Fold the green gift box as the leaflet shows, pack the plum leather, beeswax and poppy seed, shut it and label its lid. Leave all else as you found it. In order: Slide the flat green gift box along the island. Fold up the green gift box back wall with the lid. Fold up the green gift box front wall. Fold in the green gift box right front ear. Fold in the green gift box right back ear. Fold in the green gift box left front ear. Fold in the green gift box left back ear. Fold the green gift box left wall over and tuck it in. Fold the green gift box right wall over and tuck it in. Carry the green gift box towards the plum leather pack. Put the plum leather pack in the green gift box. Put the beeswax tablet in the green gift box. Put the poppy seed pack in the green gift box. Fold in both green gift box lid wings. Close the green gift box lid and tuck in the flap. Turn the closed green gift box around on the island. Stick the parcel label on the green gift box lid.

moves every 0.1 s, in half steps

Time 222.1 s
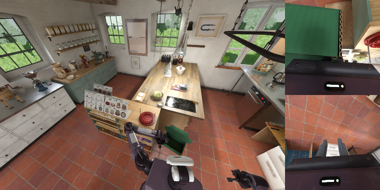C540 R700774292534592519485485598030e655704207 L566771386541571558419500558009e464705372

B526451512
B526453512
B525455511
B523458511
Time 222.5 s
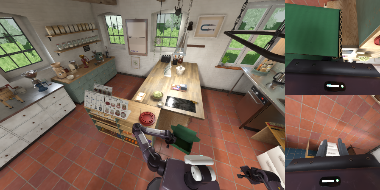C540 R722774298533592521482485597030e680704212 L585771387539571559417500555009e483705370

B521460510
B520462510
B519464509
B518467508
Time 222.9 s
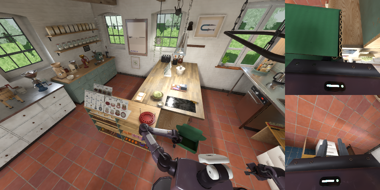C540 R739774304533592522479485597030e701704216 L599770388537571560415500553009e499705368

B517469508
B515471507
B513474506
B512477506
